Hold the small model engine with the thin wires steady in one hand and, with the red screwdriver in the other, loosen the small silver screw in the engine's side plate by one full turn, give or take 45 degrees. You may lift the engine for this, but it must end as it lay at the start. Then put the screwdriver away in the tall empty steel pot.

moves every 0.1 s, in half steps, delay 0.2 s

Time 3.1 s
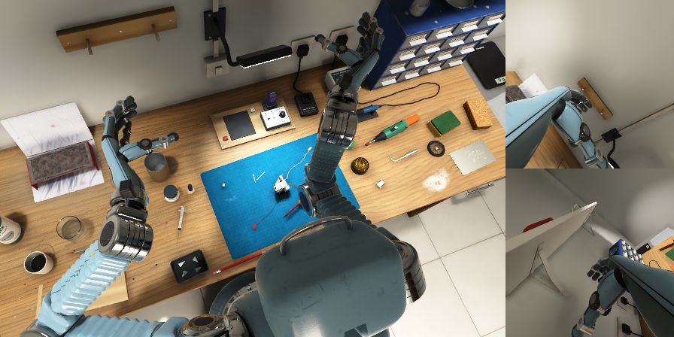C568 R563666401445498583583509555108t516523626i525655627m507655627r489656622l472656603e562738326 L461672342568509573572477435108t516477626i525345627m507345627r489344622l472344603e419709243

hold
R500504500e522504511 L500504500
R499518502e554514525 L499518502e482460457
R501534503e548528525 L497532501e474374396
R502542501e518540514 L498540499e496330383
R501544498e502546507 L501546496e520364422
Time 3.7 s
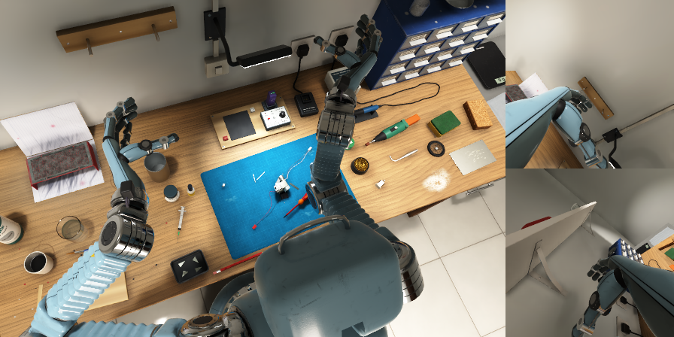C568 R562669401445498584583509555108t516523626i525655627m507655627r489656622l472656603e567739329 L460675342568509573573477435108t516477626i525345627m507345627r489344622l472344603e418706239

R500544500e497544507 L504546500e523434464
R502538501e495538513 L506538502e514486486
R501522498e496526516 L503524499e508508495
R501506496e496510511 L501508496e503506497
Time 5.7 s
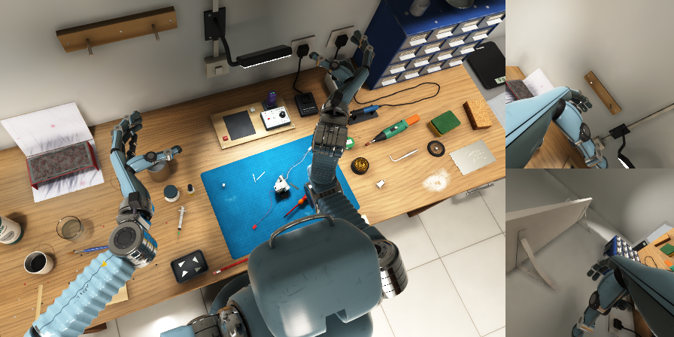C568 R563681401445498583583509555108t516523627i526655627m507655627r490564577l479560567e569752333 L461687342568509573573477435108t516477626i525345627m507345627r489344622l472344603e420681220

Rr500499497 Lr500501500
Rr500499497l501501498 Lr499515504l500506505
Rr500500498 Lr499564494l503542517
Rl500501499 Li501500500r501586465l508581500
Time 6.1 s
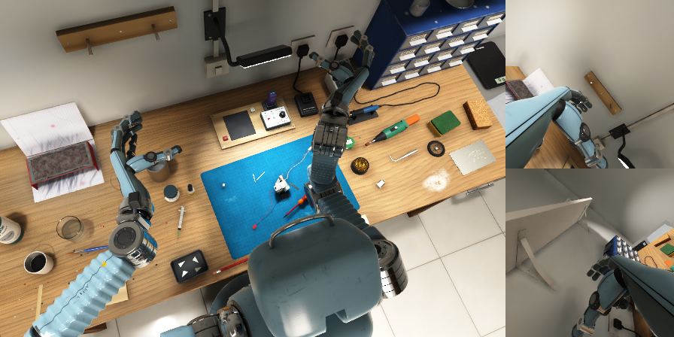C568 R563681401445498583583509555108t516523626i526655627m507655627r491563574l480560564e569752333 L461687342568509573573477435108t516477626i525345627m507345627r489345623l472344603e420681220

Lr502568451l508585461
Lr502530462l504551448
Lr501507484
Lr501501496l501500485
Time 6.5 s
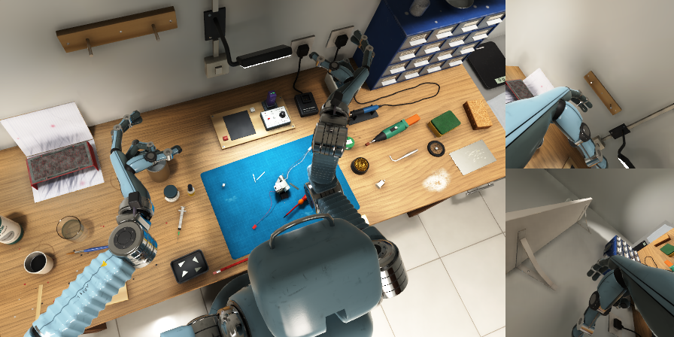C568 R563681401445498583583509555108t516523626i526655627m507655627r491563572l479561563e569752333 L461687342568509573572477435108t516477626i526345627m507345627r489433585l479436590e420681220

Lr501501497
Lr500501497l501499496
R500502500501500498500t500504500i500495500m500495500 L499502502499500502500t500496500i500505500m500505500r500501495l501500498
R508512507501498486500t500508502i500488500m500488500 L489522513501506513500t500492502i500512500m500512500
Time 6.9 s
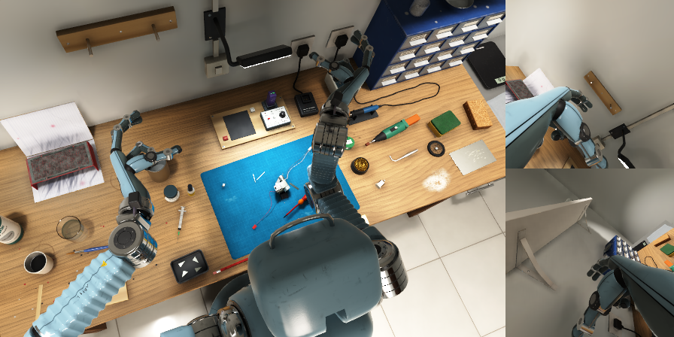C568 R563681401445498583583509555108t516523626i526655627m507655627r491563572l479561563e569752333 L461687342568509573573477435108t516477626i526345627m507345627r491436576l479439565e420681220

R518522514500496472500t500510501i500488500m500488500 L480544524503514525500t500490501i500512500m500512500
R518520514499496474500t500510500i500488500m500488500 L484544524501514524500t500490500i500512500m500512500
R512514509499496480500t500513500i500488500m500488500 L493532517500510517500t500487500i500512500m500512500
R509512505499496485500i500488500m500488500 L498526512499508513500i500512500m500512500
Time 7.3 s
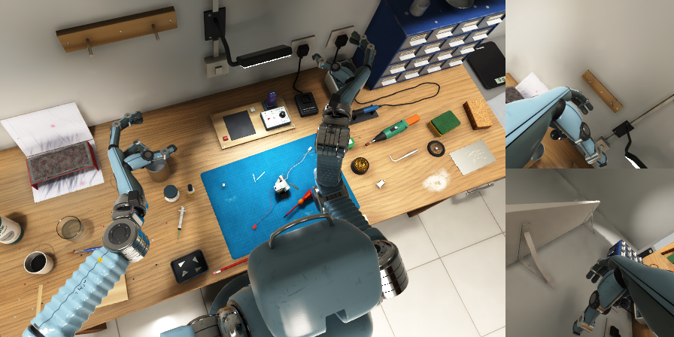C568 R565684403444505582582498556095t516531628i526643627m506643627r491563572l479561563e574755331 L458693345571517568570487430095t516468628i526357627m506357627r491437573l480439563e420681220

R509512505501498487500i500488500m500488500 L499524513500508511500i500512500m500512500e498494512
R509512505501498486500t500506498i500488500m500488500 L499524513502508511500t500494498i500512500m500512500e494506515
R506516507500496483500t500506500i500489500m500489500 L505526515503510514500t500495500i500512500m500512500e486530518
R510518506499496480500t500512500i500495500m500495500 L514534518500512517500t500489500i500505500m500505500e479562526
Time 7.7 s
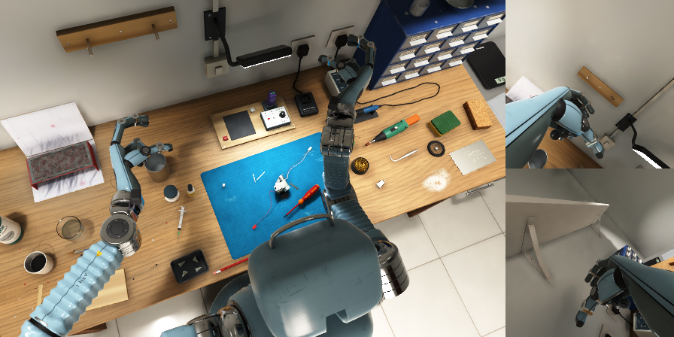C568 R567687404443512581580488558070t516542628i526628627m506628627r491563572l479561563e581758329 L458699348574523563566494425070t516458628i526372627m506372627r491437573l480439563e420679223

R510520506498494478500t500512500i500497500m500497500 L521538523500514517500t500488500i500505500m500505500e480568531
R510524506498492473500t500512499e559508482 L530544527501518520500t500488500e484568537
R512532507497492469500t500501500i500497500m500497500r500500499l501500499e568506473 L545550528503524525500t500501500i500501500m500501500
R511536504498490467500t500505500i499494499m500493499r500500496l501500497e571506467 L556552528504526527500t500496500i500505500m500505500r500500497l500500498
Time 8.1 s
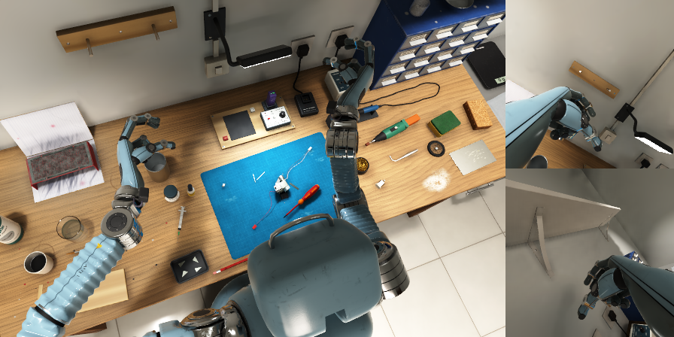C568 R568692406442523579575476562050t516554628i526620627m506621627r491563572l479561563e590760326 L461708352576532556558503419049t516447628i526381627m506381627r491437573l480439563e417690228

R509540504497488464500t500501500i499500500m501500500r500500499l501500500e571504465 L562550528505526526500t500496499i500501500m500501500r500500499l501500500
R508542501496486466500i500502500e571500465 L565548525505526526500t500496499
R508542497496486466500 L567546520505526526500t500496499l501500501
R507544494496486466500m500501500 L570544514505526526500t500498500
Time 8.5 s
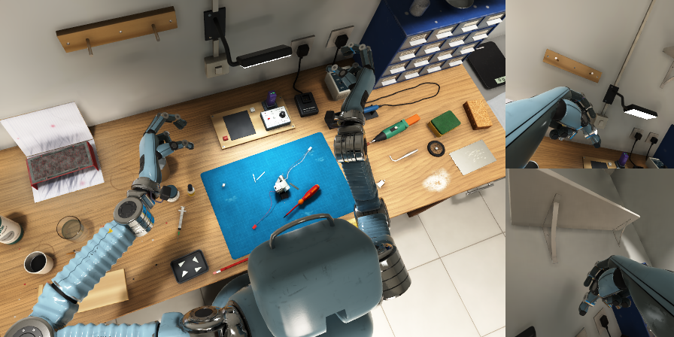C568 R571703406445542572559458569043t516559628i525618627m507618627r491563571l480561562e609761318 L476721359578548540536518408041t516441627i526384627m506383627r491437572l480439562e414706242

R505544491495484468500 L571542510508526524500
R504548489493484469500 L572540509508526524500
R503550486493482469500 L573538505508526524500
R501550481493480469500e569466460 L570538502510526525500
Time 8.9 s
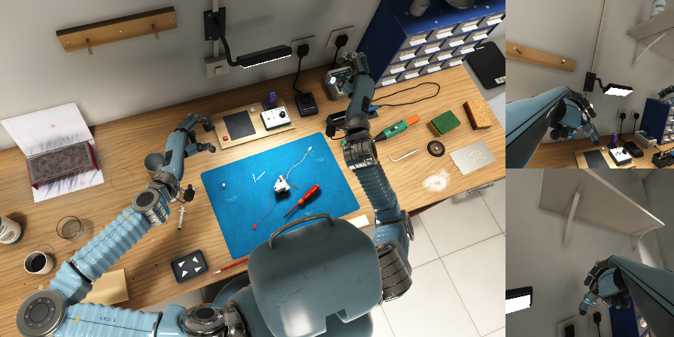C568 R572712405449556565541449576044t516559628i525619627m507619627r491563571l480561562e620760311 L490730361575560528515526405039t516439627i526384627m506383627r491437572l480439563e415711251

R500552478491480469500 L570538497510526525500
R501554477490480470500 L567538494510526523500
R500556472489478472500 L563538492510526523500
R500556468489476474500 L562536490510526523500
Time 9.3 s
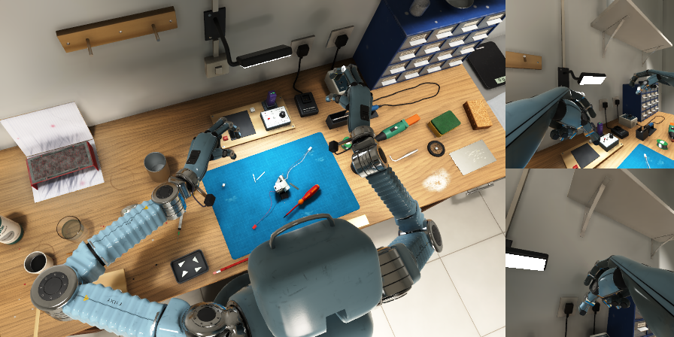C568 R572726399457573553513447584044t516559627i525619627m507619627r491563571l480561562e638751300 L507741360566573518486535407039t516439627i526384627m506383627r491437572l480439563e419714265

R499556463489476474500 L561536487512526524500
R499558459486476475500 L556538483512526524500
R498558456485476477500e549430474 L553536480512526524500
R497558452485474479500 L549536478512526524500
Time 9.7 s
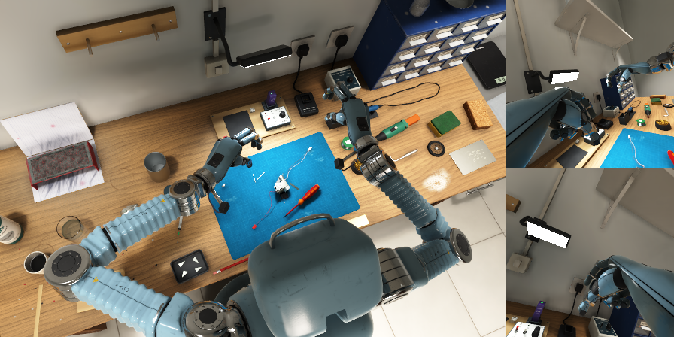C568 R572740391465585538487455589044t516559627i525619627m507619627r491563571l480561562e649740292 L520750357555583513461538416039t516439627i526384627m506383627r491437572l480439563e422714275

R499558448485472479500 L545538479513526522500
R499556442484472481500 L541538477513526522500
R497556437481472484500 L537540476513528522500
R496556432478472485500 L533542476515528523500
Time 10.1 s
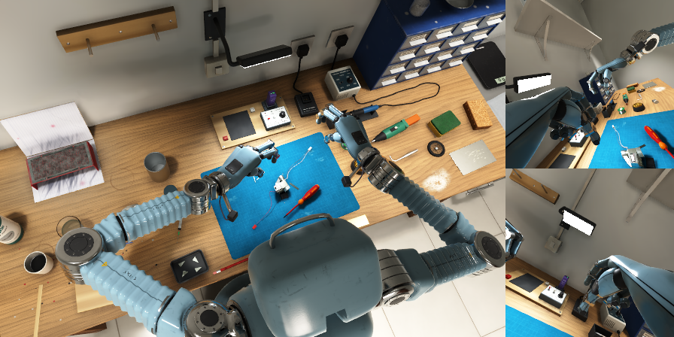C568 R572754378473594521463469588044t516559627i525619627m507619627r491563571l480561562e658724287 L530759352542590512439537430039t516439627i526384627m506383627r491437572l480439563e426713283

R498556428477472487500 L531544476515526523500
R497554424478474489500 L533558481510522519500
R496554421477474493500 L533580491508516514500
R496566432479478494500 L525568497505508508500
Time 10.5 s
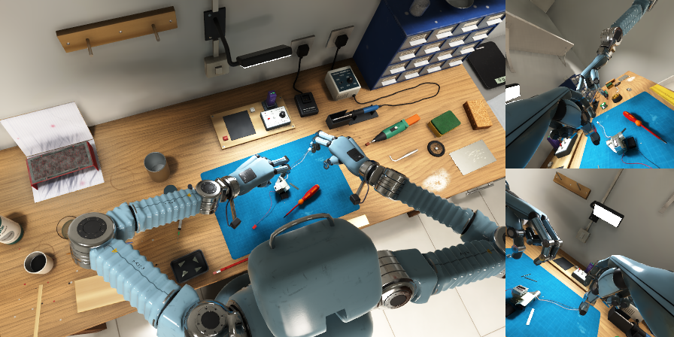C568 R572766361480598501443488581044t516559627i525619627m507619627r491563571l480561562e661706287 L537771348529595514421532448039t516439627i526384627m506383627r491437572l480439563e431712291

R498582450482484495500 L511530500
R499564470490490498500 L502502501500500500500
R500528489496496499500
hold
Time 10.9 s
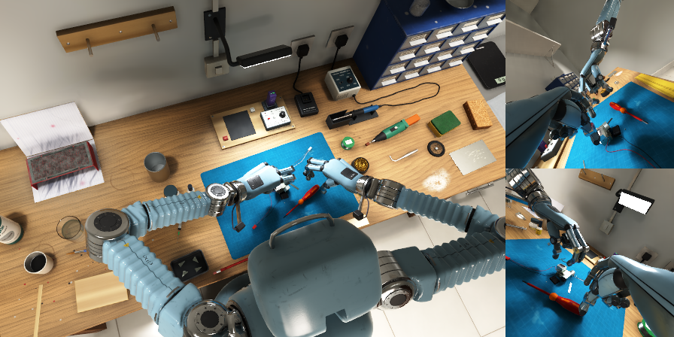C568 R572782349484598487433499574044t516559627i525619627m507619627r491563571l480561562e660702291 L540780348526595515418530452039t516439627i526384627m506383627r491437572l480439563e435718293

hold
R500502500 L500502500
R497512497 L501512498
R497524492 L503522499
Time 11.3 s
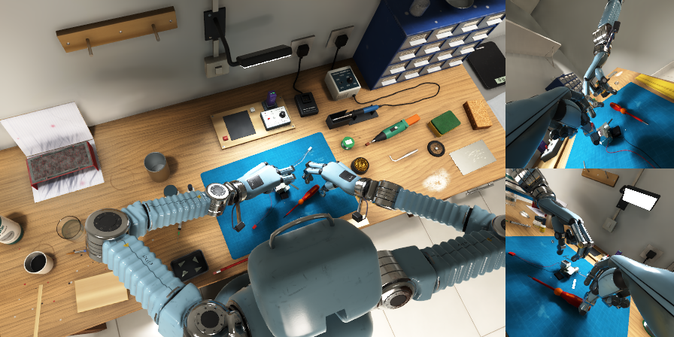C568 R572783349485598486432500574044t516559627i525619627m507619627r491563571l480561562e660703292 L540780348526595515418530452039t516439627i526384627m506383627r491437572l480439563e435718293

R498530495 L503516499
R499530497
R499518497
hold
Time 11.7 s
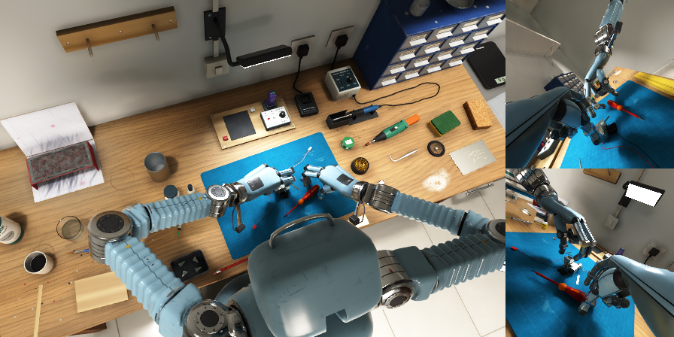C568 R571788348485598486432500574044t516559627i525619627m507619627r491563571l480561562e660708291 L541783347526595515418530452039t516439627i526384627m506383627r491437572l480439563e436721293

hold
hold
hold
R500504500
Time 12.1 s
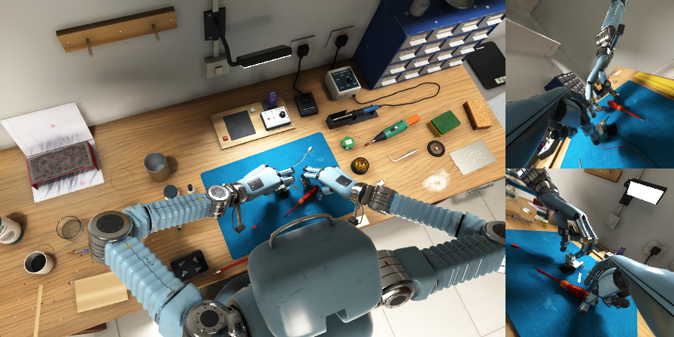C568 R571789348485598486432500574044t516559627i525619627m507619627r491563571l480561562e660711290 L541783347526595515418530452039t516439627i526384627m506383627r491437572l480439563e436721293

R500506500
R500506500
R500506500
R500506500
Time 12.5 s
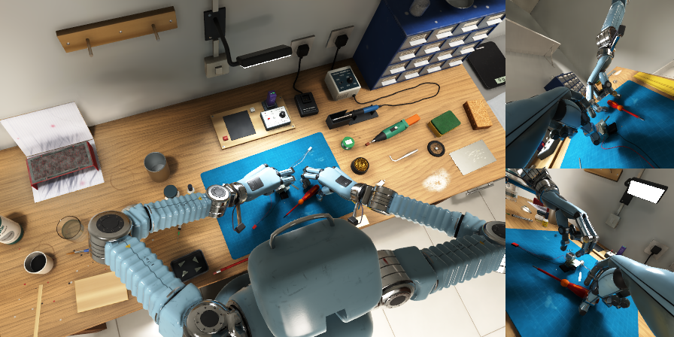C568 R571790348485598486432500574044t516559627i525619627m507619627r491563571l480561562e660711290 L541783347526595515418530452039t516439627i526384627m506383627r491437572l480439563e436721293

R501506498
R501508498
R500500500500500500500
Rm499502502
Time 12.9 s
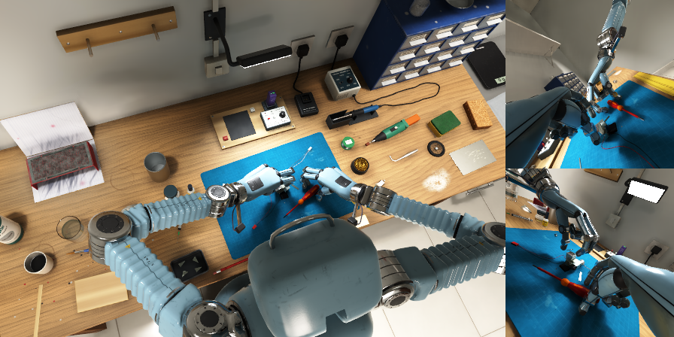C568 R571791348484598487432499574044t516559627i525619627m507618626r491563571l480561562e659712290 L540783347526595515418530452039t516439627i526384627m506383627r491437572l480439563e436721293

R501500498498500499500
hold
hold
Rm500501501
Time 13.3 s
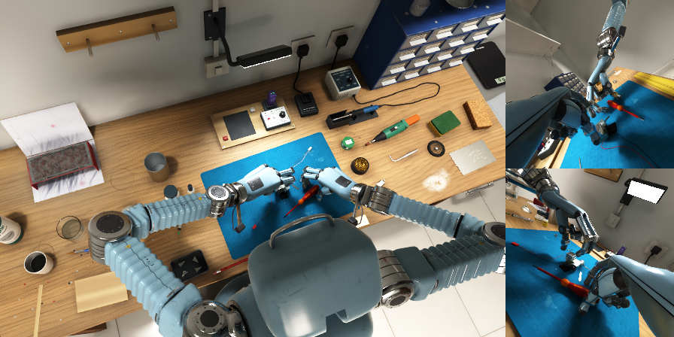C568 R571791348484598486432499574044t516559627i525619627m506619627r491563571l480561562e659712290 L540783347526595515418530452039t516439627i526384627m506383627r491437572l480439563e436721293

hold
R501500498
R501498498
R500498500m501501501
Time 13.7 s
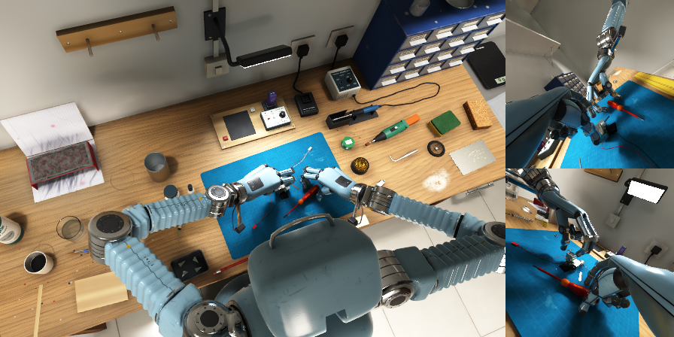C568 R571791348484598486432499574044t516559627i525619627m506619627r491563571l480561562e659712290 L541783347526595515418530452039t516439627i526384627m506383627r491437572l480439563e436721293

hold
hold
Rt500502500i500498501m500498500 L502506501
Rt500505499i500495500m500495499 L504512501
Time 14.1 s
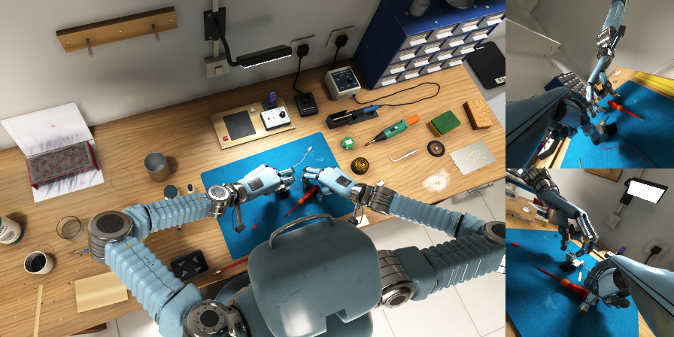C568 R571790348485598486432500574045t516559627i525619627m507620628r491563571l480561562e660711290 L541783347526595515418530452039t516439627i526384627m506383627r491437572l480439563e436721293

L504514501
Rt500504499i500495499m500495499 L504514501
Rt500505499i500495500m500495500 L504512501
Rt500505501i500495500m500495500 L502508501
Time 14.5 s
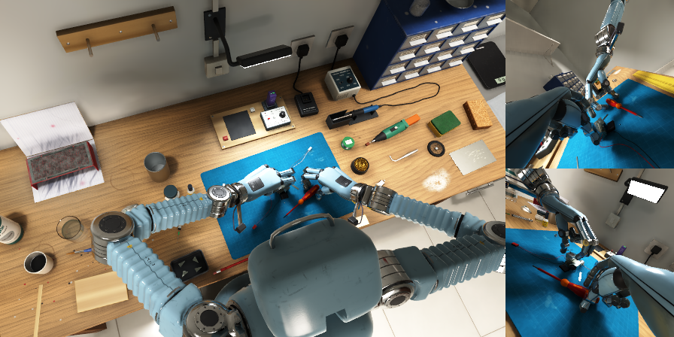C568 R571790348485598486432500574035t516564627i525615627m507616627r491563571l480561562e659711290 L541785348526595515418530452039t516439627i526384627m506383627r491437572l480439563e436723293

Rt500505500i500495500m500495500 L502506501
Rt500505500i500495500m500495500
Rt500505499i500495500m500495500 L500502500
Ri500495500m500495500
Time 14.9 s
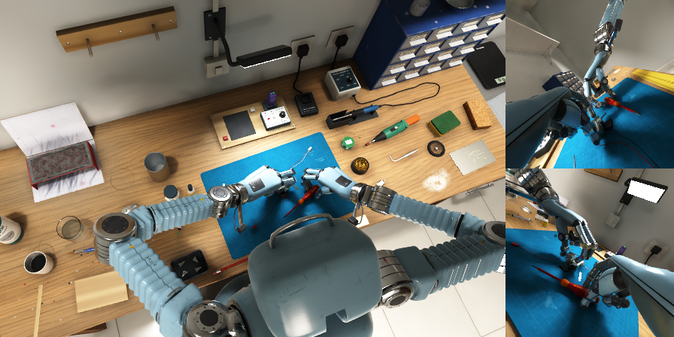C568 R571790348485598486432500574023t517570627i525609627m507610627r491563571l480561562e659711290 L542787348526595515418530452039t516439627i526384627m506383627r491437572l480439563e437725293

Rt500500501i500501500m500495500
Rt500502500i500498500m499498499r499500499l500500499
Rt500508498i499495499m499495498r499500496l500500497
Rt501513496i499491498m499493497l501500496
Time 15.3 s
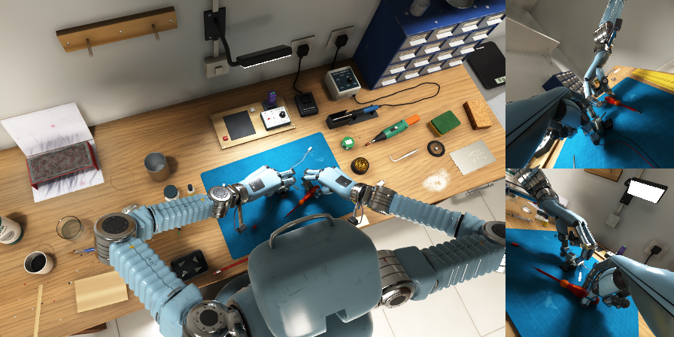C568 R571790348485598486432500574018t516571627i526606627m507605628r491563571l480561562e659711290 L542787348526595515418530452039t516439627i526384627m506383627r491437572l480439563e437726293

Rr500500496
Rt501513497i499489498m500489498r500500496l501500497
Rt501514493r500500496l501500497
Rm500490498r500500496l501500497
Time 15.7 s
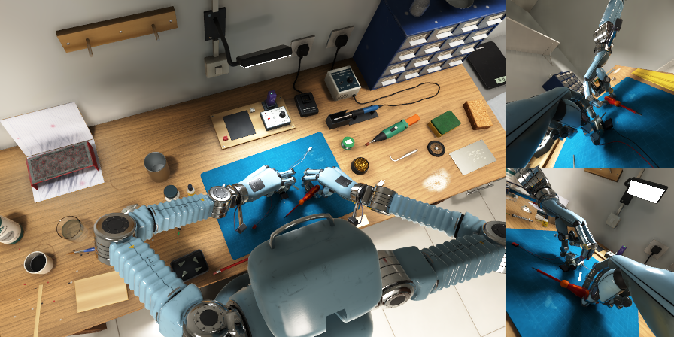C568 R571790348485598486432500574015t516573627i526605627m506605627r491562567l479561558e659711290 L542787348526595515418530452039t516439627i526384627m506383627r491437572l480439563e437726293

Rr500500496l500500497 Lt500496499i500505500m500505500
hold
Rr499500496l500500497 Lt500496499i500505500m500505500
Lt500495501i500505500m500505500
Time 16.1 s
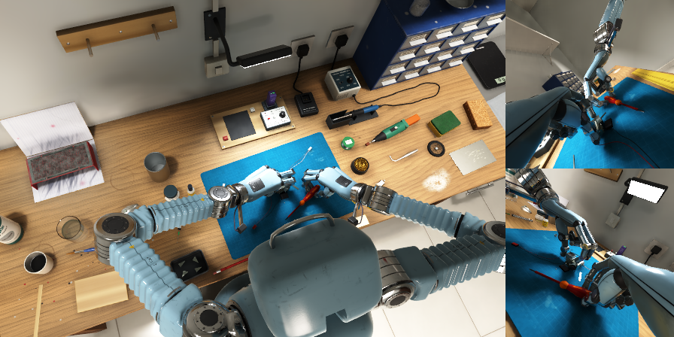C568 R571790348485598486432500574015t516573626i526603627m507604627r491562563l479561554e659711290 L542787348526595515418530452035t516437627i526386627m506385627r491437572l480439563e437726293

Rr499501497l500501497 Lt500495500i500505500m500505500
Li500505500m500505500
Lt500495499i500505500m500505500
Rt502514495i498491498r500502499 Lt499499501i500501500m501500500
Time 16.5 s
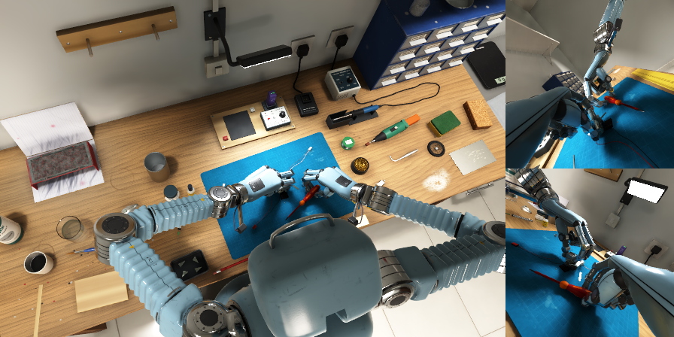C568 R571790348485598486432500574015t516573626i526603627m507604627r490562559l478562552e659711290 L542787348526595515418530452023t517431627i526392627m506391627r491437572l480439563e437726293

Lt500495500i499503499m500503499r500500498l500500499
Lt500490499i499506499m500506498r500501496l500500497
Lt501486496i499509498m499509497l501500496
R501496498 Lt501483493i499512498m500512498r500500496
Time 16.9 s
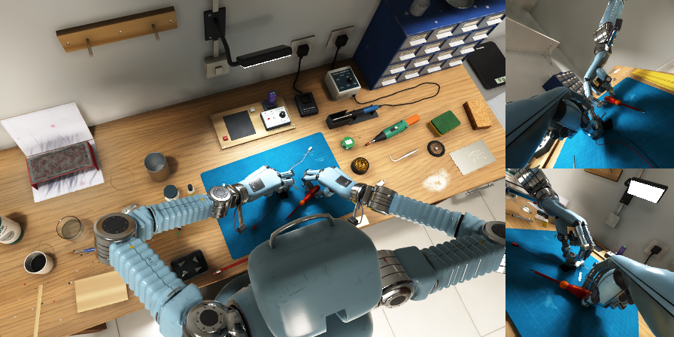C568 R571790348485598486432500574015t516572626i526603627m507604627r491564558l478562551e659711290 L542787348526595515418530452019t516429628i526394627m507392627r491437571l479439562e437726293

R500490500 Lm500512498r500500496l501500497
R500484500 Lr500500496l501500497
R500480500 Lr499500496l500500497
R498472499 Lr499500496l500500497
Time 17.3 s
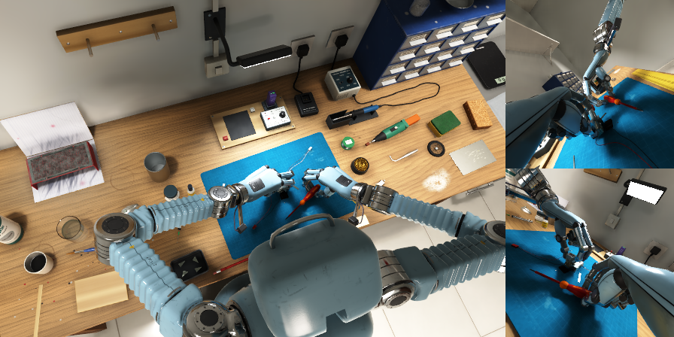C568 R571789348484598486432500574015t516572626i526603627m507604627r491564558l478562551e660710290 L542787348526595515418530452017t515428627i527395627m507394627r491438567l480439557e437726293

R498466499
R501464498 Lr500500496l500500497
R501468498
R500482500t503515494r499501499
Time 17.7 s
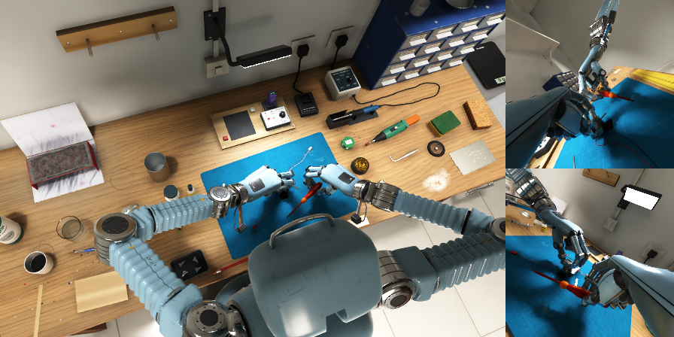C568 R571783348485598486432500574015t516572626i526603627m507604627r491564558l478562551e660705291 L542787348526595515418531452017t515428627i527395627m507394627r491439563l479439554e437726293

Lr499498498l500499498
hold
hold
R512484507513490501500 L496496505489500496500r500498499
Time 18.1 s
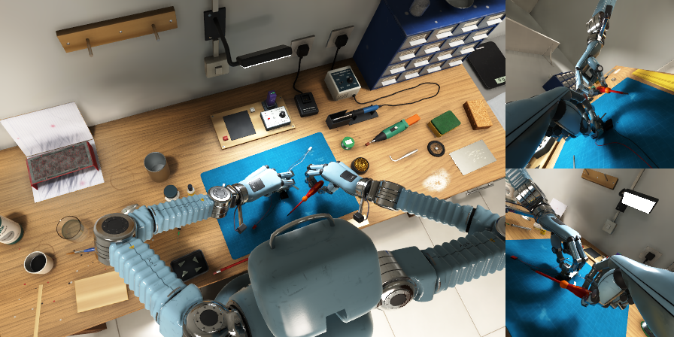C568 R571779348485598486432500574015t517573626i526604627m507604627r490564557l478562551e660700291 L542787348526595515418531452017t515428627i527395627m507394627r491438559l478438552e437726293

R525470512525482501500 L495492509478500489500
R529468513530480501500 L494490510475500486500
R525470512530480499500 L493490512475502486500
R520470510530480499500 L493490512475504486500
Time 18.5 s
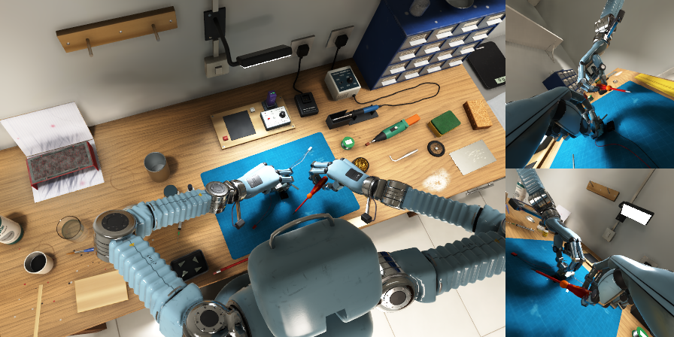C568 R575775350485599497426491567015t517573626i526604627m507604627r490564557l478562551e660695290 L541786349532595506420530449017t515428627i527396627m507393627r491436558l478438551e438723294

R515472506530480499500 L493492512477508487500
R511472504530480499500 L493494512476508489500
R507474503528480500500 L493496512476508489500
R504476500528480500500e505506482 L493498512476508489500
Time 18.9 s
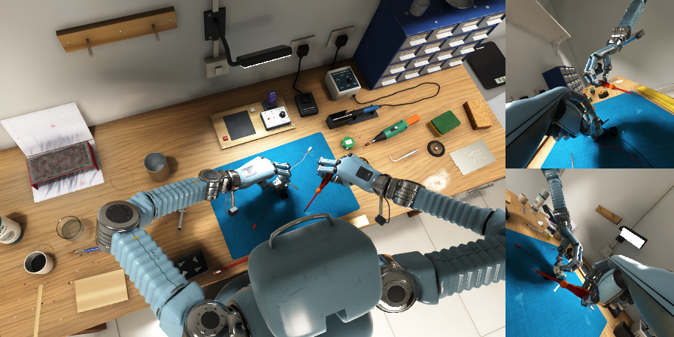C568 R579768353484597521416476548015t517573626i526604627m507604627r490564557l478562551e660689285 L540784351542589484420528447016t515427627i527396628m507394628r491436558l478438551e441717300

R501476496530478499500e506512479 L492498514476508489500
R500476496530478499500e505512482 L494500515476508489500
R498478495529480498500e505514481 L494502515476508491500
R495480492529480498500e506520479 L494504515476508491500
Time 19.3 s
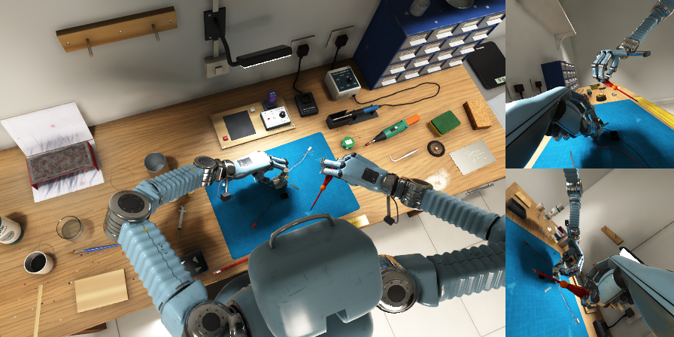C568 R579762353480590539409468527015t517573626i526604627m507604627r490564557l478562551e661691281 L539783353548580466419526447016t515427627i527396628m507394628r491436558l478438551e447716305

R492480488529480498500 L495506513474508490500
R487482489529480498500 L497510514473508492500
R485484488529480498500 L498510512477508493500
R486486486529480498500 L500510506486506497500
